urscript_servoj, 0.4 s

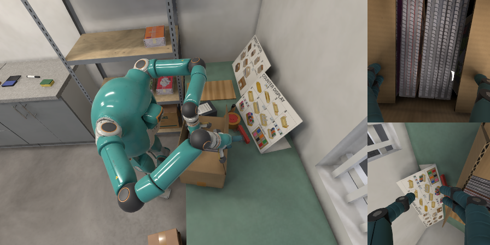R joints 82 70 -46 102 -90 62 40, 578 -155 326, 53 49 -69, -78 -3 -63, 47, tips 0 -34 145, 12 28 146, -12 33 147. L joints 108 25 -77 95 -89 87 8, 406 -80 184, 14 0 -99, 9 -100 2, 126, tips 0 90 136, 12 -89 137, -12 -88 137. Torso joints 476. Base. Camera 519 -613 1015, -20 60 -78, 97 22 -9
servoj([1.4354, 1.2175, -0.8106, 1.7727, -1.5759, 1.0883, 0.6944]) # right
rq_move(160) # right
set_thumb([0.000, -0.034, 0.145]) # right
set_index([0.012, 0.028, 0.146]) # right
set_middle([-0.012, 0.033, 0.147]) # right
servoj([1.8890, 0.4413, -1.3370, 1.6585, -1.5475, 1.5156, 0.1379]) # left
rq_move(0) # left
set_thumb([0.000, 0.090, 0.136]) # left
set_index([0.012, -0.089, 0.137]) # left
set_middle([-0.012, -0.088, 0.137]) # left
set_torso([0.476])
set_base([0.000, 0.000, 0.0000])

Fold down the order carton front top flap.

servoj([1.3466, 1.2962, -0.8056, 1.9454, -1.5533, 1.0785, 0.7994]) # right
rq_move(151) # right
set_thumb([0.000, -0.035, 0.145]) # right
set_index([0.012, 0.037, 0.147]) # right
set_middle([-0.012, 0.033, 0.146]) # right
servoj([1.8878, 0.4415, -1.3399, 1.6585, -1.5490, 1.5156, 0.1355]) # left
set_thumb([0.000, 0.090, 0.135]) # left
set_index([0.012, -0.090, 0.137]) # left
set_middle([-0.012, -0.089, 0.137]) # left
set_base([0.000, 0.000, 0.0001])
